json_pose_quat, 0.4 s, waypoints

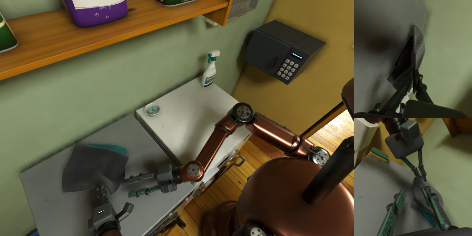R 566 455 107, 48 83 -27, 60 -8 80, 50. L 636 543 120, 88 -18 -44, 43 -9 90, 3. Camera 330 475 842, 42 -43 -80, -65 -76 7
{"right": {"position": [0.566, 0.455, 0.107], "rotation": [0.021, -0.422, -0.677, -0.602], "gripper": 0.050}, "left": {"position": [0.636, 0.543, 0.120], "rotation": [0.410, 0.658, 0.534, 0.336], "gripper": 0.003}}

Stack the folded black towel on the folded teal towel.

{"right": {"position": [0.567, 0.455, 0.106], "rotation": [0.044, -0.430, -0.667, -0.607]}, "left": {"gripper": 0.000}}
